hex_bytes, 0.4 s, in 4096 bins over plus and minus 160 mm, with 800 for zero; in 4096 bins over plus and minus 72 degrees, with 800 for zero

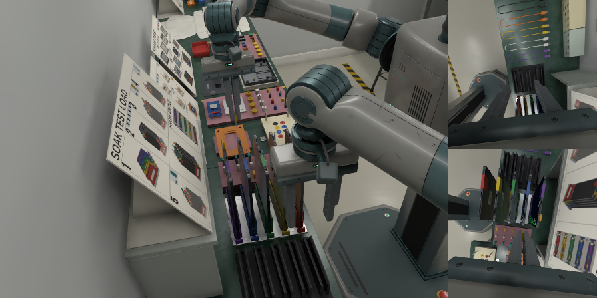R -33 575 802, 3 99 -15, -99 1 -14, 5. L 99 538 415, 0 100 0, -99 0 -14, 60. Camera 893, -7 65 75, 99 11 0

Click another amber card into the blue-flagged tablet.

99A8058D27FB7FF7FFFFF80C802805800800800871
